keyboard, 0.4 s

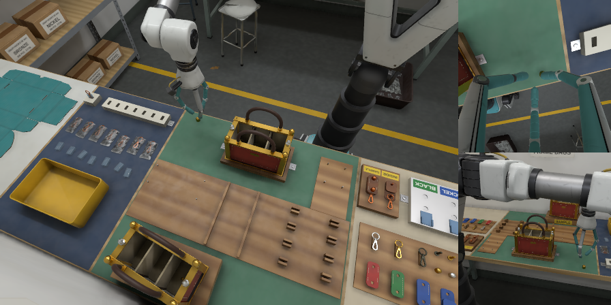R -135 671 574, 0 100 0, -40 0 91, 27, tips 0 -20 199, 17 10 199, -17 10 200. Base. Camera 740, -3 86 52, 100 4 0

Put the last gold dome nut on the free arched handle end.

> a8 f19 w7 q3
